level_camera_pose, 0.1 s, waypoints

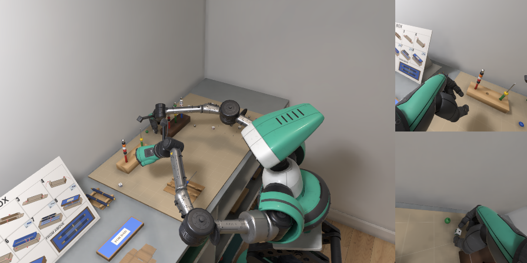R -222 1068 1496, 3 99 11, -41 -9 91, 11, tips 15 28 124, 16 66 125, 6 43 74, -10 40 66, -21 39 60. L -212 930 1117, -12 76 64, 98 -3 21, 12, tips 15 -28 125, 15 -65 126, 6 -44 74, -10 -40 66, -22 -39 59. Base. Camera 1092, 0 58 81, 100 -1 0
R444767624503599511459491591011t500500500i500500500m500500500r500500500l500500500 L447732529488576564598497521012t500500500i500500500m500500500r500500500l500500500 B500500500

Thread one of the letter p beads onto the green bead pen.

R444767624502599511459491591007t500505500i500495500l501500500 L447732529488576564598498520012
